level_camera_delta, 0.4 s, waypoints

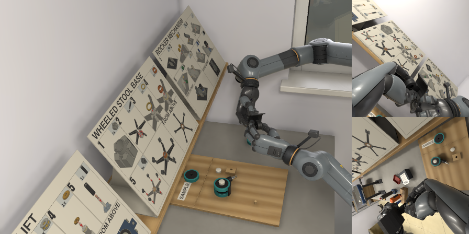R 176 793 1038, 17 0 -99, -38 92 -7, 0, tips 17 39 124, 25 59 124, 6 51 121, -13 42 59. L 183 775 984, -21 1 98, 96 19 21, 7, tips 18 -33 123, 24 -58 125, 6 -57 124, -14 -43 57. Base. Camera 1956, -6 59 81, 100 10 0

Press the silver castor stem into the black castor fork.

R503498491500500500500t503512496i499487495m500500500r500499500 L500502503500500500493t503468485i498518492m500515493r500500500 B500500500
